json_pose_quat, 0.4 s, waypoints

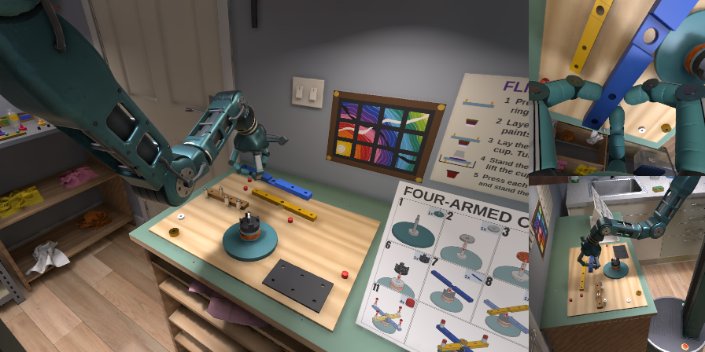R 512 244 129, 0 1 -100, -96 -27 0, 24, tips 0 -26 136, 15 9 134, -14 8 135. Base. Camera 115 -361 547, 51 70 -50, 80 -59 -1
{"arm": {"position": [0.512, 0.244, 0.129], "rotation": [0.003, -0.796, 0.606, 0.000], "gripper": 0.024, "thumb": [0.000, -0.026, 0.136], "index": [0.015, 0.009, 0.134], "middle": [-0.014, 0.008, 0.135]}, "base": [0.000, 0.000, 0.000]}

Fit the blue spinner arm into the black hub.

{"arm": {"position": [0.395, 0.193, 0.128], "rotation": [-0.001, -0.819, 0.574, 0.002], "gripper": 0.009, "thumb": [0.000, -0.014, 0.129], "index": [0.016, 0.002, 0.132], "middle": [-0.011, 0.000, 0.131]}}
